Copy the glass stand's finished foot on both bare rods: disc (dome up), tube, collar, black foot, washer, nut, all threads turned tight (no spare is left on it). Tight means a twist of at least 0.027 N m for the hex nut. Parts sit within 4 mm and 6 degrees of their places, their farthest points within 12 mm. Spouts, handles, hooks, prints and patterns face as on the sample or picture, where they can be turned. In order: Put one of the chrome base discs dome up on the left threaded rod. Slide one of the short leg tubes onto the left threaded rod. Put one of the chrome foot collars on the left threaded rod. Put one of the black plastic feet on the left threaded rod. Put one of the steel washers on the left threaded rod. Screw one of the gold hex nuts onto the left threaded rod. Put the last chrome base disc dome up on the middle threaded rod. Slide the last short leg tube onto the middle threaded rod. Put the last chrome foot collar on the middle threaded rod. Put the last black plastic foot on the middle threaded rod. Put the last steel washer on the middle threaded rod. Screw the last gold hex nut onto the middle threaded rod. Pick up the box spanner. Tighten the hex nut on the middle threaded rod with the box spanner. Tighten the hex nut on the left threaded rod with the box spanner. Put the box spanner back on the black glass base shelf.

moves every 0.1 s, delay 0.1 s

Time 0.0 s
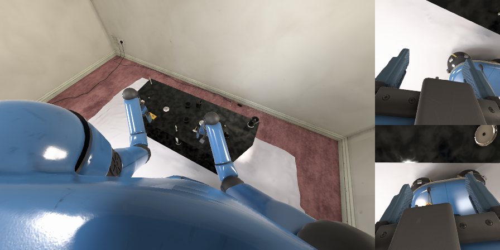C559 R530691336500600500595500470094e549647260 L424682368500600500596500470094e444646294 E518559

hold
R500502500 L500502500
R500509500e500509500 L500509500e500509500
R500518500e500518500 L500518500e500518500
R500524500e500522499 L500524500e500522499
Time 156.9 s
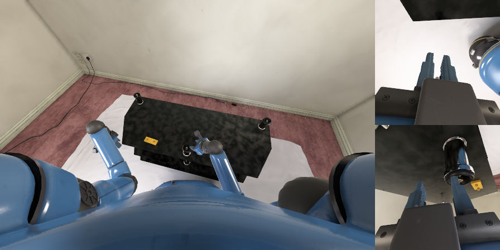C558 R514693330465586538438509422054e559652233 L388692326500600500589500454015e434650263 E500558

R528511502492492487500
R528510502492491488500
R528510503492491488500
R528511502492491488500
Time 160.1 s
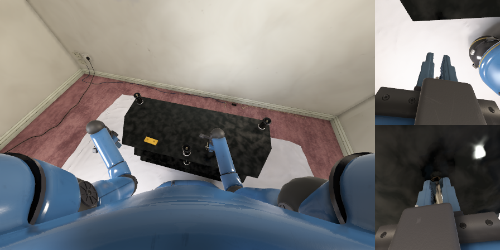C558 R543719331500600500474500403019e554653253 L388692326500600500589500454015e434650263 E500558

R496486501500499501500 L521500510500497495500
R489480503500498505500 L533499515499495492500
R481477505500497510500 L543498519499493490500
R475478506500496513500 L548496520499493488500
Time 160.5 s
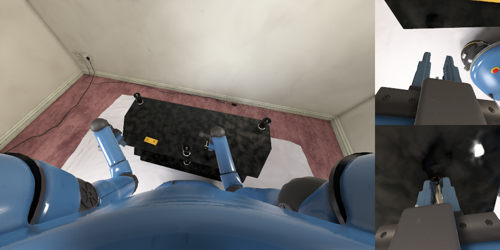C558 R541714332497600500476499403019e554653253 L396692331507600500591493459032e434650265 E500558

R472480507501495515500 L551495519499493487500
R470482508501494517500 L553493516499493487500
R469483508501494517500 L553491514499493487500
R469483508502495516500 L554490512498492487500
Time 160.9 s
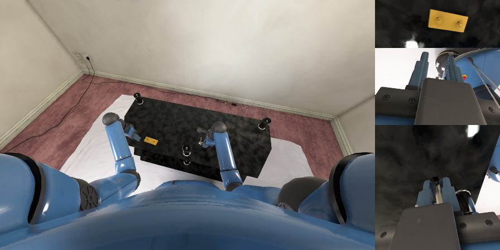C558 R527704336471596499485495401019e553652257 L422689340528596500592474470031e437649268 E500558

R468484507502495516500 L554488510497492487500
R468484508502495517500 L554486507497493487500
R469484508503496517500 L554485505497493486500
R470484508503496516500 L553484502497493486500
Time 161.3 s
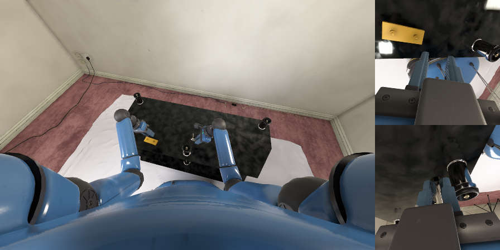C558 R514697339451587499493495400019e553652260 L443685344543590500589458481031e440649269 E500558

R470484508503496516500 L553482500496494487500
R475486506503497513500 L553480498496494487500
R482489504502498510500 L551480496496494487500
R490494503501499506500 L546481495496494488500
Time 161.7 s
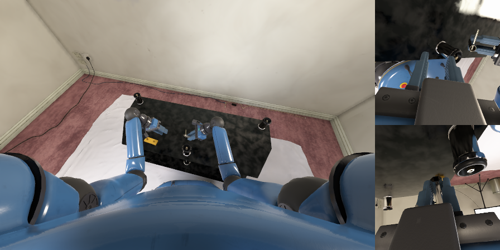C558 R500690342432573499500499400019e552651264 L469676344562579500579439494031e444650266 E500559

L539484496496495490500
L529497497498498494500
L521510499
L517516500
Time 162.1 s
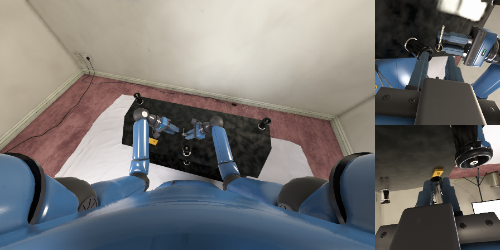C558 R499689343429571499501500400019e552651264 L484672342570572500572430501031e446651265 E500558

L515515500
L511511500
L507508500
L504504500
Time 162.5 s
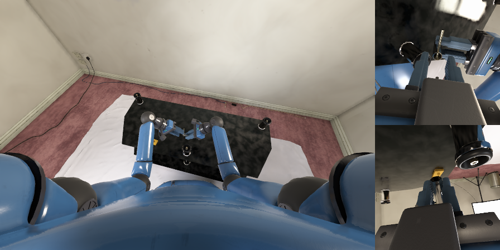C558 R499689342429571499501499400019e552651264 L490678342570571500571430501031e447651264 E500558

hold
hold
L504503500
L508507501
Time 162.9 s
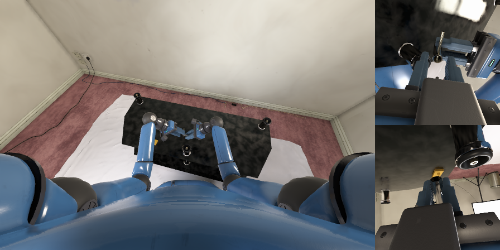C558 R499689342429571499501499400019e552651264 L491680342570571500571430500031e448651263 E500558

L508508501500500499500
R500499500 L507506501
L504503500
hold
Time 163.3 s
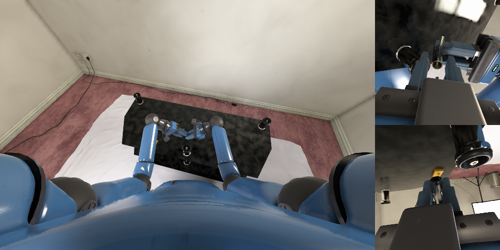C558 R499689342429571499501499400019e552651264 L495683343571570500570429500031e448651263 E500558

hold
L500500500500500500468
hold
hold
hold
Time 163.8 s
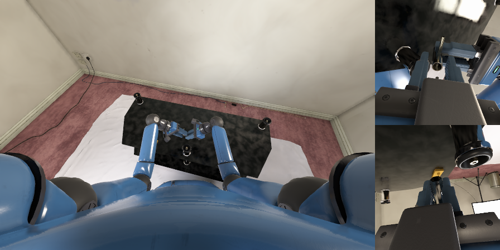C558 R499689342429571499501499400019e552651264 L495683343571570500570429500028e448651263 E500558

hold
hold
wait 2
R500500499501500500513
hold
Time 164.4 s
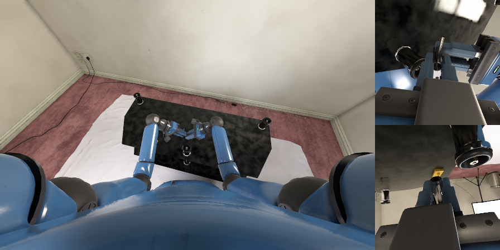C558 R499689343429571499501500400019e552651264 L495683343571570500570429500017e448651263 E500558

hold
hold
hold
hold
R506494500 L498498500
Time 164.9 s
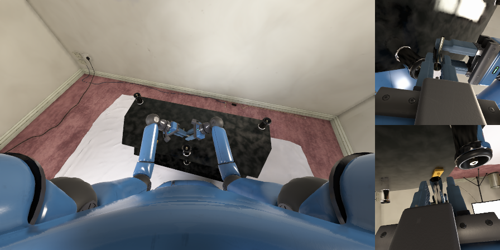C558 R499689342429571500501500400032e552651264 L495683343571571500571429500017e448651263 E500558

R512488500 L497496500
R517482500 L496496500
R521481500 L496496500
R523490500499499498500 L496496500
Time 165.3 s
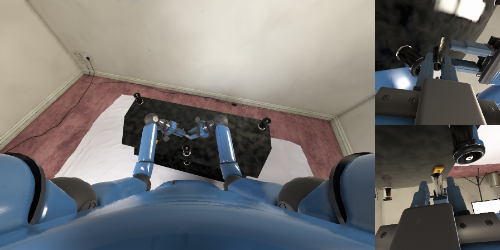C558 R505683342429571500501500400032e553651263 L494682343571570500570429500017e448651263 E500558

R526500499499499495500 L496496501500500501500
R535506498500500492500 L495498505500500504500
R545509497500500490500 L492500511501500508500
R551509496500500489500 L489502517501501512500
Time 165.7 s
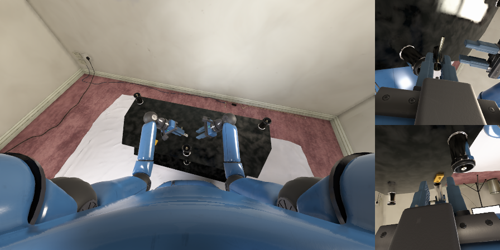C558 R519684342436577499501500400032e555651264 L491681345568573501573432500017e448651265 E500559

R554509496500500488500 L487502521500501515500
R555509495500500488500 L485501523501501517500
R555508494500500488500 L484501523501501517500
R555507493500500487500 L485501523501501516500
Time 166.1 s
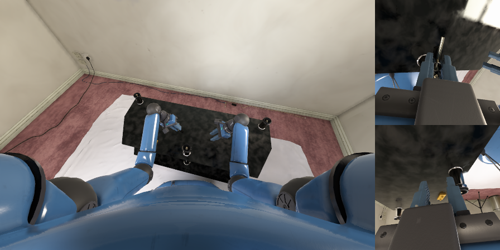C558 R543687340450586500501500400032e558651263 L485682354549587500587451498017e449648274 E500559

R555507493500500487500 L485501523501501516500
R555506493500500487500 L484500523500501517500
R556505492499499488500 L485500523500501517500
R556504491500500488500 L485500523501501516500
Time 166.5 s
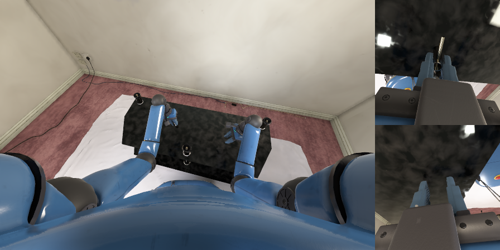C558 R568690337467594500501500400032e561651263 L478682364526597500597474497017e452643286 E500558

R555504490500500487500 L485499522501502516500
R555503490500500487500 L486498519501502514500
R555502490500500487500 L489498515500501511500
R552502489500500488500 L495499508500500506500
